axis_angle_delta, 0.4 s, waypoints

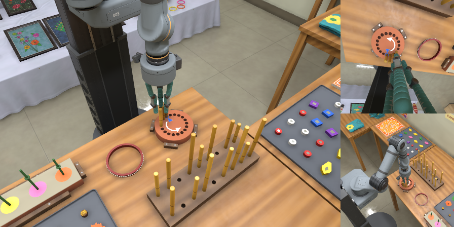R 431 -71 129, 1 0 -100, 76 -65 1, 24. Base. Camera 879 -428 752, -49 44 -75, 67 74 -1

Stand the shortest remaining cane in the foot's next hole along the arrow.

position: 11.9 7.5 5.5; rotation: 0.01 0.02 -1.00 18.6
